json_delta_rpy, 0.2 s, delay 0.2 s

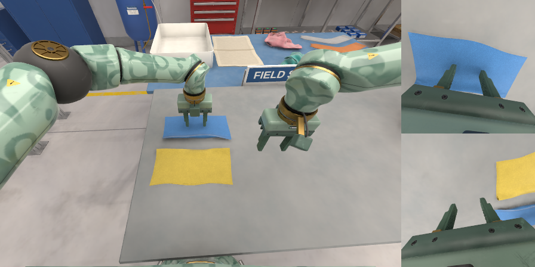R 406 -198 104, 0 0 -100, 0 100 0, 54. L 567 17 23, 0 -1 -100, 0 -100 1, 54. Base. Head 0 52. Camera 162 0 467, 62 0 -78, 0 -100 0

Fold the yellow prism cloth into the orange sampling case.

{"left": {"position": {"x": 0.5, "y": 0.9, "z": -1.8}}}
